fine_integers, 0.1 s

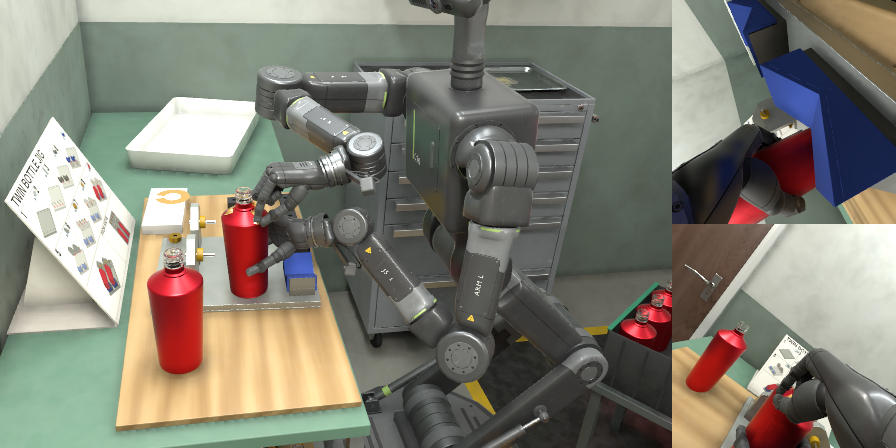R 431 116 207, 59 3 -81, 81 5 59, 0, tips 16 39 124, 17 51 125, 6 44 69, -10 41 61, -21 40 55. L 460 77 97, 90 29 -34, -29 96 5, 71, tips 15 -4 125, 20 -93 128, 4 -86 126, -13 -89 121, -29 -101 104. Base. Camera 554 1194 762, -21 -86 -46, -98 21 5
43145,11628,20711,18091,19235,6193,0,1599,3857,12400,1671,5127,12473,625,4360,6880,-974,4140,6095,-2142,4010,5542,45960,7721,9685,-2501,19041,2412,7058,1549,-399,12532,2019,-9280,12766,406,-8633,12634,-1260,-8945,12144,-2858,-10110,10393,0,0,0

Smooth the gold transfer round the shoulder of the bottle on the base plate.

43117,11628,20777,18047,19282,6204,0,1503,4161,12311,1655,4936,12402,622,4360,6892,-981,4155,6070,-2109,4004,5550,45963,7753,9640,-2522,19068,2391,5548,1661,-5340,11624,2006,-6687,12863,493,-6511,12214,-1259,-8950,12145,-2818,-9701,10593,1,-3,1
